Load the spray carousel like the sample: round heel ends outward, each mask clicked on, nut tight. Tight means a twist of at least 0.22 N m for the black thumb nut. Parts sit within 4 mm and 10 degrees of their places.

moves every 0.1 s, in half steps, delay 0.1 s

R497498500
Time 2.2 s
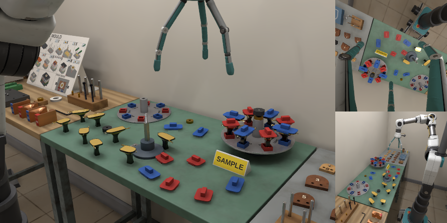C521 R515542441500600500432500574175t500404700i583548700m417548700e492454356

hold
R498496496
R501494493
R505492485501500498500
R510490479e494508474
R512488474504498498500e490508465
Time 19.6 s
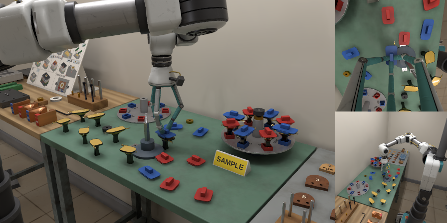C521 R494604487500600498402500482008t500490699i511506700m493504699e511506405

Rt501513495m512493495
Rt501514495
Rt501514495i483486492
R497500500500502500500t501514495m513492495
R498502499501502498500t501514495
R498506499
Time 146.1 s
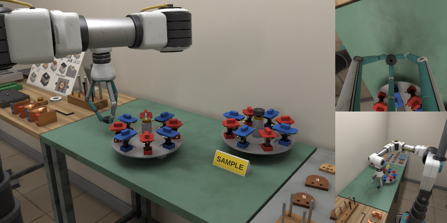C521 R444605518500600500600500508029t500480699i518511699m481512699e499523451

R563404433500458500500
R569420425500454500500m517488494e539454396
R573438421497452500500
R575450419497450500500
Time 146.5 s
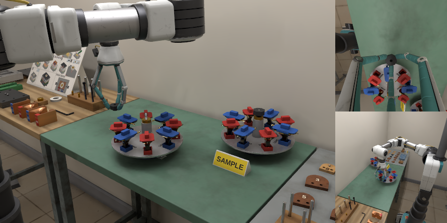C521 R454590508500600501595500530029t500480699i518511699m481511699e505515438

R575460419497450500500
R575466419498450499500
R576468420500450500500
R573472421500452500500
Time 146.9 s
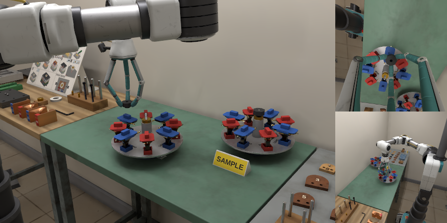C521 R466584495500600500584500554029t500480699i518511699m481511699e510511421

R572476425500454500500
R563484433498458499500
R549496449498468499500
R530506465498478499500i483487493
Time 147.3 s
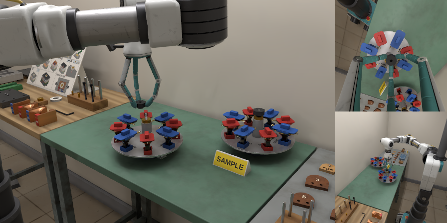C521 R477581484500600500569500573029t500480699i518511699m481511699e511511404

R514510480
R505506491498494499500
hold
hold
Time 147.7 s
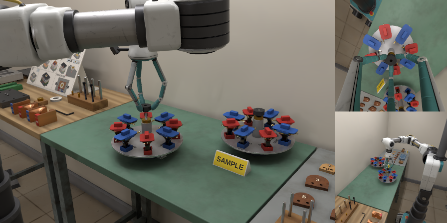C521 R481583480500600500563500577029t500480699i518510699m481511699e511512398

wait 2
R496500502
R495502503
R496506502
R496510502m517487493
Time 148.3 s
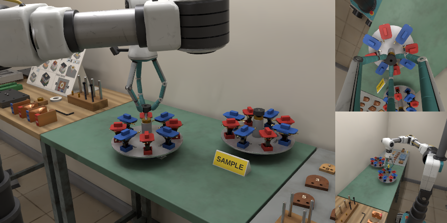C521 R480583481500600500563500578029t500480699i518510699m481511699e511512398

R497512500
R497514500
R497514500e501502490
R497514500
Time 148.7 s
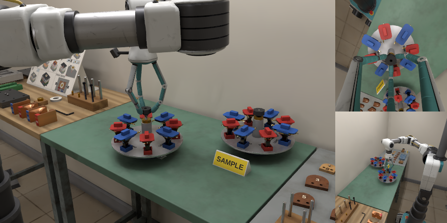C521 R480585481500600499563500578029t500480699i518510699m481511699e511513399

R497512500
R497512500
R497508500502500501500
hold
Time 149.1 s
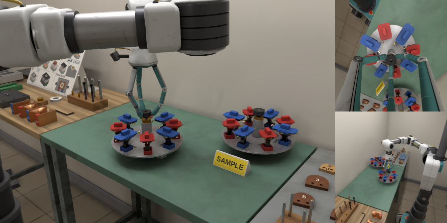C521 R480588481500600500563500578029t500480699i518510699m481511699e511514398

R497500500
hold
Ri484486494
hold
R497500500500502500500
R497500500500518500500t500515496i484487494m516488494
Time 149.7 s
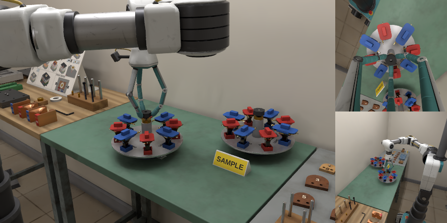C521 R480588481499600500563500578029t500480699i518510699m481511699e511514398

R497500500498540499500
R497500500498578499500
R497500500498612499500t500514496i484488494m514488495
R499500502501638498500e498498496
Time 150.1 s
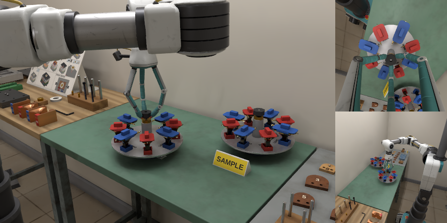C521 R481588481500600500580500560029t500480699i518509699m481511699e511514398

R499500502501650498500
R500500500500656497500
R500500500498658499500
R500500500500658500500e498498496
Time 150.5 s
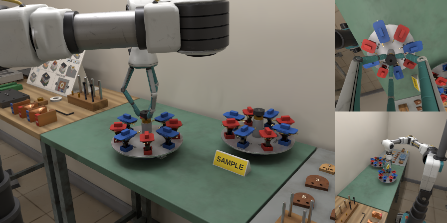C521 R481588481500600500599500487029t500479699i518509699m481511699e511514398

R498500499500658500500
R498500499501658498500
R498500499498660499500e500496494
R498500499498658499500
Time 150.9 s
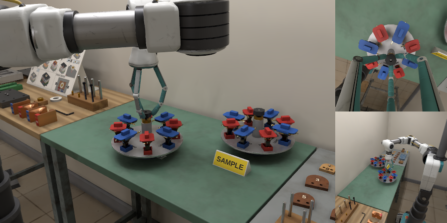C521 R481588481500600500557500418029t500479699i518509699m481510699e511513398

R498500499498658499500
R498500499498658499500i485489495m514488495
R497500497498658499500e500498494
R497502497498658499500
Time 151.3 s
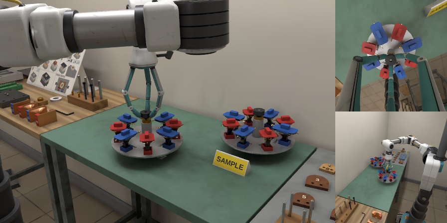C521 R481588481500600500477500403029t500479699i518509699m481510699e511513398

R497502497498658499500
R497500497498658499500
R496500499498658499500e500494494
R496502499498656499500
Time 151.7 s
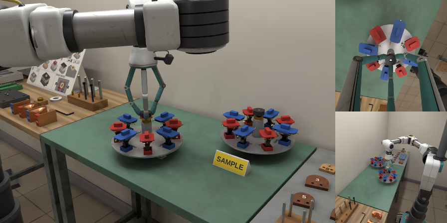C521 R481588480500600500412500452029t500479699i517509699m480510699e511513398

R496502499498656499500
R496502499500656500500
R497502500500658500500
R497500500500658500500e500500494
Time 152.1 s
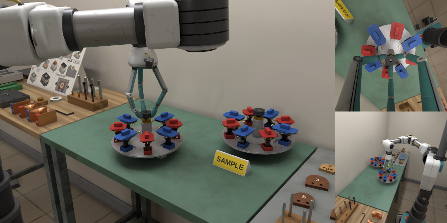C521 R480588481500600500406500533029t500479699i518510699m480510699e511512398

R497500500498650499500
R497500500498612499500
hold
hold
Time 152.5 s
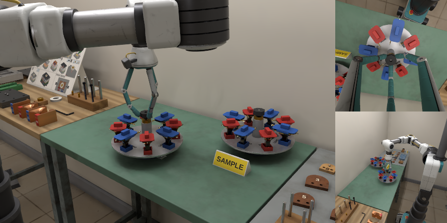C521 R480588481500600500452500588029t500479699i518510699m481510699e511512398

R496502499500510500500
hold
hold
hold
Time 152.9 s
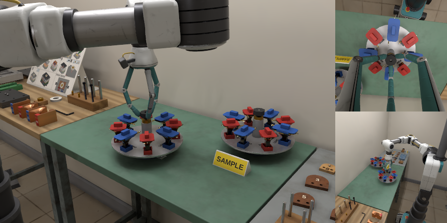C521 R480588481500600500459500591029t500479699i518510699m481510699e511512398

R497498500500500500500
hold
hold
hold
R497498500
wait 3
Rt500513496i486488494m513489495
R497500500500494500500t500506499i493494498m506495498
R496502499500486500500t500499500i500500501m500500501
R497502497500472500500i501501500m499501500
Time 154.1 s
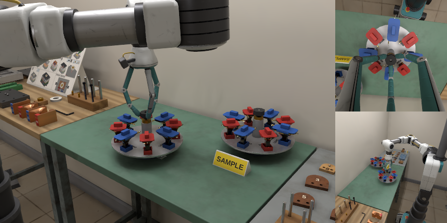C521 R480588481500600500458500591030t500479699i518510700m480510699e511512398

R497502497500456500500t500499500i501501500m499501500
R498500499500424500500t500498499i502500499m499501499
R498498499500390500500t500497500i503501500m498501500
R498498499500366500500t500497500i503501500m497502500e500502494
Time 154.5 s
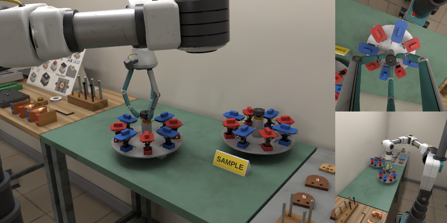C521 R480588480500600500435500576035t500476699i520511699m478512699e511512398

R497498500500352500500t500498500i503502500m499501500
R499496502500348500500t500498500
R499496502500346500500m500501500
R499498502500344500500e501504493
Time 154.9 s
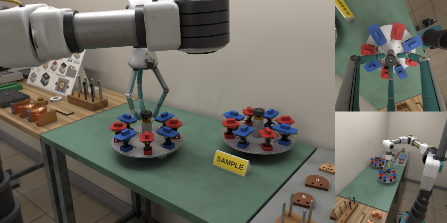C521 R480588480500600500400500509041t500473699i523513700m476513699e511513398

R497498500500344500500
R497498500500344500500
R497498500500344500500
R497498500500344500500e500500494
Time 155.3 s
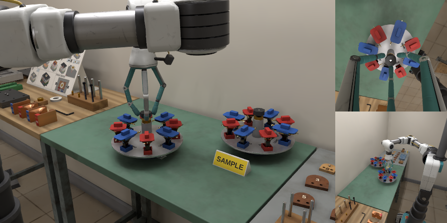C521 R481588480500600499426500433041t500473699i524513700m476514699e511513398

R497498500502346501500
R496498502502346501500
R496498502500346500500
R499498502500344500500
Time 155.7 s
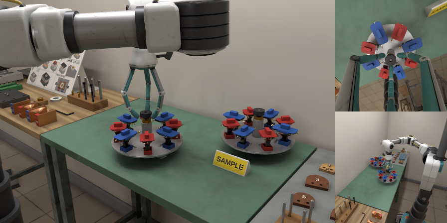C521 R481588480500600500499500400041t500473699i524513700m476514699e511513398

R497498500500344500500e500502494
R497498500500344500500
R497498500500344500500
R496498502502344501500
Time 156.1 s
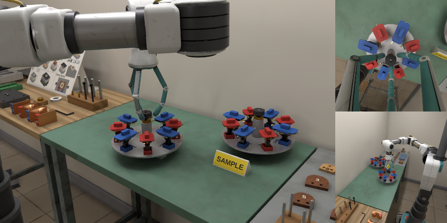C521 R481588481501600500573499432041t500473699i524513700m476514699e511514398

R496498502500344500500e501502490
R497498500500346500500
R496498499500346500500
R496498499499346502500
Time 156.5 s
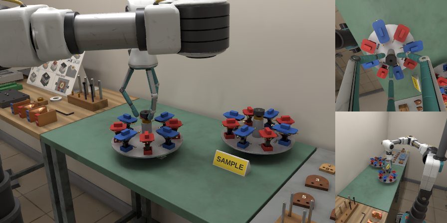C521 R481588481501600500600499507041t500473699i524513700m476514699e511514398

R497498500499344502500e501502493
R497498500500344500500
R497496500500344500500
R497496500500344500500
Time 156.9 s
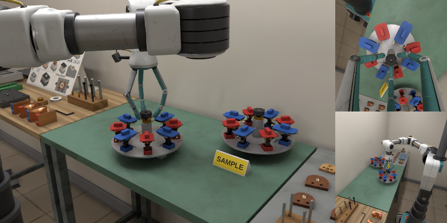C521 R481589481500600500562500578041t500473699i524513699m476514699e511515398

R498498499500352500500e499500492
R497498500500390500500
R497498500
hold
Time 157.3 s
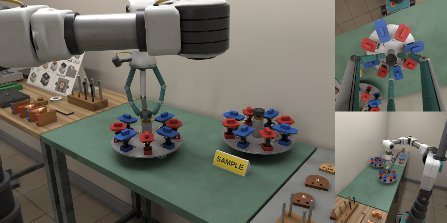C521 R481588481500600500495500600041t500473699i524513700m476514699e511515398

hold
hold
hold
R497498500500506500500t500502500i497499500m502499500
R497498500500512500500t500504500i496498500m504498500
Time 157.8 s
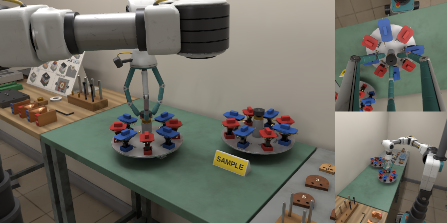C521 R481588481500600500488500599041t500473699i524513699m476514699e511515398

R497498500500526500500i496498500
R497498500500542500500t500504500i496498500m503498500
R497498500500576500500t500504500i496498500m503498500
R497498500500610500500t500499500i499500500m503498500
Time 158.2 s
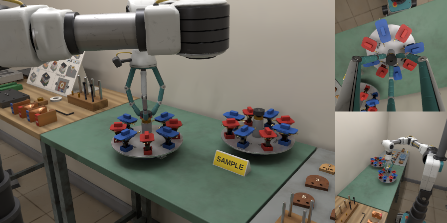C521 R481588481500600500499500600033t500477699i520511700m480512699e511515398

R497498500500636500500t500501500i495499499e500500494
R497498500498648499500t500507498i488496496m508494497
R497498500498654499500t500510497i485493495m511492496
R497498500498654499500
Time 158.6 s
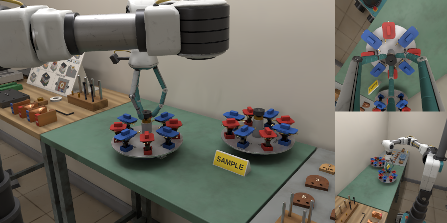C521 R480588481500600500558500581031t500478699i520510700m482512699e511515398

R498498499500656500500t500509497i485493495m513492495e499496489
R498498499501656498500t500508498i486495496m511493496
R498498499501656498500
R497498500498654499500i485495496m511492496
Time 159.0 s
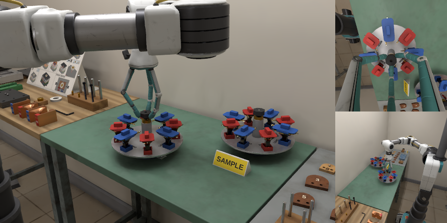C521 R481589481500600500599500513029t500479699i520508699m483512699e511515398

R497498500498654499500t500510498i483494495m513491496e501500496
R497498500498656499500t500511497i481494494m515490495
R496498499498656499500t500508498i486496496m510493497
R496498499500656500500e498494496
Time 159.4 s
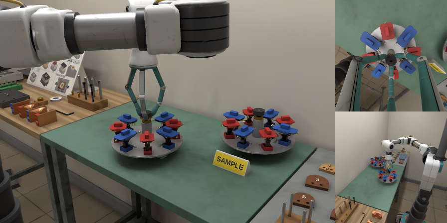C521 R481589481500600500577500436029t500479699i519508699m482511699e511514398

R496498499500656500500i486496496
R496498499498656499500i485496496m512492496
R496498499498656499500t500510497i483495495m514491495
R496498499498654499500t500512496i481494494m515490494
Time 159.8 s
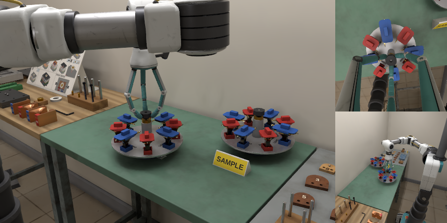C521 R481589481500600500505500400029t500479699i519509699m482511699e511514398

R496498499500654497500m516490494e500496494
R496498499500654497500
R496498499498656499500
R497498500500656500500t500510497i484495495m514491495
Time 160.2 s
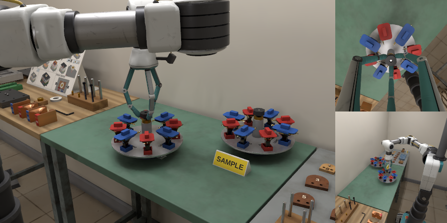C521 R481589481500600500430500429029t500479698i518509699m482511699e511513398

R497498500500656500500t500507498i487497496m511493496e500500494
R497498500500656500500
R497498500498656499500m512493496
R497496500498656499500e500496494
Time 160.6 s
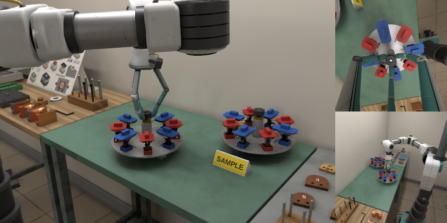C521 R481589480500600500400500503029t500479698i518509699m482511699e511513398

R497496500498656499500
R497498500498648499500
R497498500500610500500
hold
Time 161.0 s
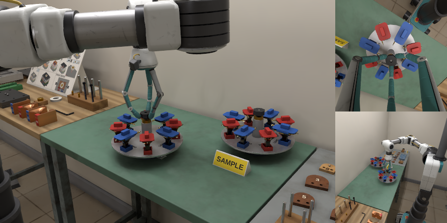C521 R480589480500600500434500575029t500480698i519510699m482512699e511513398

hold
hold
hold
hold
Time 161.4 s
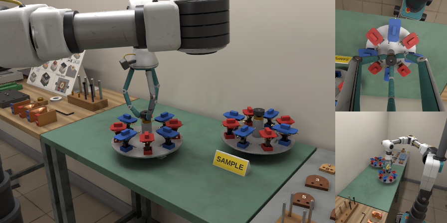C521 R480589481499600500458500591029t500480698i519510699m482512699e511513398

R497498500498496499500t500505499i489497497m509494497
R497498500498488499500t500502500i496499499m503498499
R497498500500474500500t500499500i501500500m499500500
R497498500500456500500t500499500i501501500m499501500
